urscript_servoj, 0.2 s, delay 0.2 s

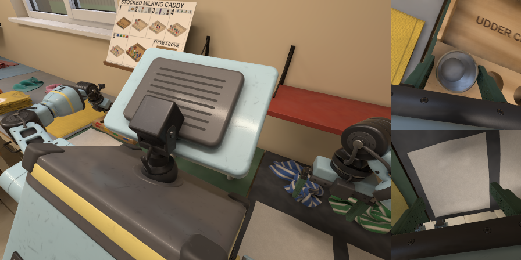R joints 158 71 -90 124 -62 109 -122, 373 -327 204, 0 0 -100, 0 -100 0, 110. L joints 132 87 -94 75 -90 63 -2, 533 689 64, 50 9 -86, 16 -99 0, 70. Torso joints 285. Base. Camera -35 -173 607, 72 39 -57, 50 -86 5
servoj([2.7662, 1.2316, -1.5762, 2.1620, -1.0818, 1.9056, -2.1276]) # right
rq_move(0) # right
servoj([2.2985, 1.5102, -1.6323, 1.3159, -1.5636, 1.0967, -0.0336]) # left
rq_move(92) # left
set_torso([0.285])
set_base([0.000, 0.000, 0.0000])

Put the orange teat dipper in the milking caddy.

servoj([2.3026, 1.5159, -1.6261, 1.3221, -1.5667, 1.1065, -0.0328]) # left
